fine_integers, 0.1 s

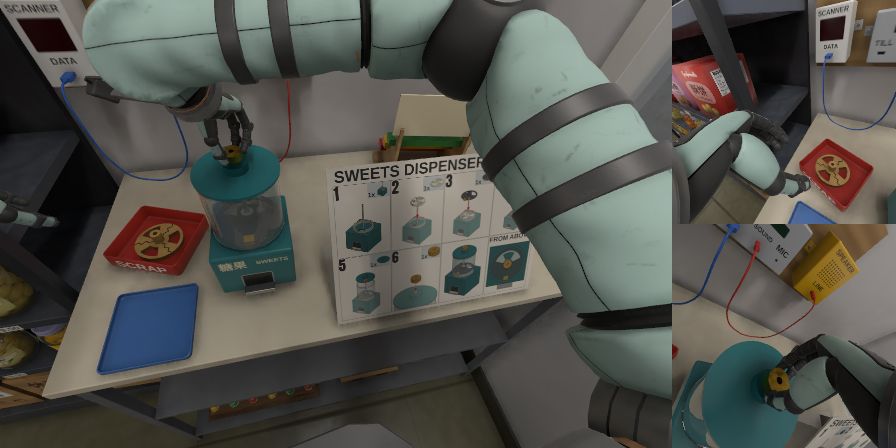R 547 -9 288, 0 0 -100, 79 -61 0, 24, tips 12 21 104, 18 58 106, 3 56 105. L 499 241 279, 40 -41 -82, -70 -71 1, 46, tips 13 -10 105, 18 -68 105, 3 -69 105. Base. Head -19 42. Camera 136 -25 568, 61 -24 -75, -32 -95 4
54744,-936,28841,-28166,-13880,-14,2359,1219,2109,10449,1770,5821,10553,281,5636,10487,49936,24095,27876,25845,-10580,8023,4601,1282,-982,10461,1812,-6819,10545,322,-6867,10488,0,0,0,-3319,7328

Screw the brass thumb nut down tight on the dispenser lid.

54826,-965,28862,-28478,-13396,40,868,1560,3721,10034,1706,4691,10241,312,5370,10400,49958,24051,27880,25840,-10589,8018,4626,1264,-956,10450,1808,-6826,10543,326,-6873,10484,-2,14,1,-3291,7330
